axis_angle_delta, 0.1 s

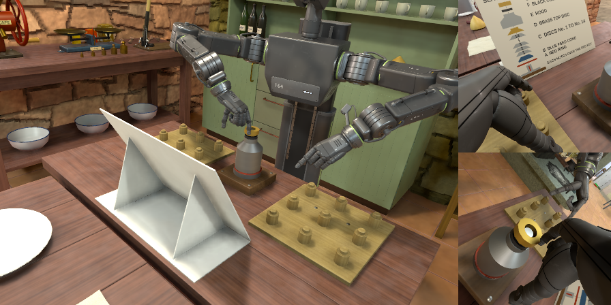R 488 -35 944, 0 0 -100, -8 100 0, 50, tips 13 -2 105, 10 85 104, 5 36 62, -8 34 56, -18 33 49. L 498 215 919, -19 -50 -84, -94 35 0, 59, tips 13 9 104, 12 -88 104, 5 -37 62, -8 -34 55, -18 -33 50. Base. Camera 1342 440 1346, -78 -45 -45, -53 84 8

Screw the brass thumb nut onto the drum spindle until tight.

right position: -1.4 -1.6 -0.1; rotation: -0.01 0.02 1.00 5.0; gripper: 4.7; thumb: 0.0 0.0 0.0; index: 0.3 -0.8 0.2; middle: 0.0 0.1 -0.1; ring: 0.0 0.0 0.0; little: 0.1 0.0 -0.1
left position: 0.0 -0.1 0.0; rotation: 0.75 -0.66 -0.07 0.1; gripper: 5.9; thumb: 0.0 0.0 0.0; index: 0.0 0.0 0.0; middle: 0.0 0.0 0.0; ring: 0.0 0.0 0.0; little: 0.0 0.0 -0.1
base: 0.0 0.0 0.0
